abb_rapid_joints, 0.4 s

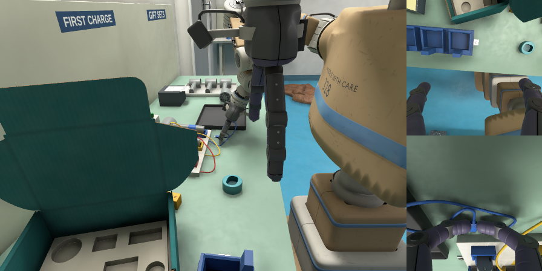R joints 112 24 -126 136 -70 -28 121, 364 -252 6, 40 -9 -91, 23 97 0, 6, tips 0 -12 131, 0 10 132. L joints 157 29 -119 113 -76 52 -104, 319 240 273, 0 0 -100, 0 -100 0, 126, tips 0 75 146, 0 -74 147. Torso joints 394. Base. Camera 377 517 419, 6 -88 -47, -100 -4 -5
T_ROB_R: MoveAbsJ [111.9,24.3,-126.4,135.8,-70.2,-28.4,121.0], vmax, fine, tool0;
T_ROB_R: g_MoveTo 5.8;
T_ROB_R: Set_thumb [0.0,-12.1,130.8];
T_ROB_R: Set_index [0.0,10.3,131.9];
T_ROB_L: MoveAbsJ [157.2,29.1,-118.6,113.1,-76.0,52.1,-103.9], vmax, fine, tool0;
T_ROB_L: g_MoveTo 126.1;
T_ROB_L: Set_thumb [0.0,74.6,146.0];
T_ROB_L: Set_index [0.0,-74.0,146.6];
Set_torso [393.8];
Set_base [0.0,0.0,0.0];

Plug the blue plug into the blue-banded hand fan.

T_ROB_R: MoveAbsJ [111.6,24.7,-126.3,134.3,-70.0,-27.8,120.2], vmax, fine, tool0;
T_ROB_R: g_MoveTo 0.0;
T_ROB_R: Set_thumb [0.0,-6.1,126.9];
T_ROB_R: Set_index [0.0,0.5,126.1];
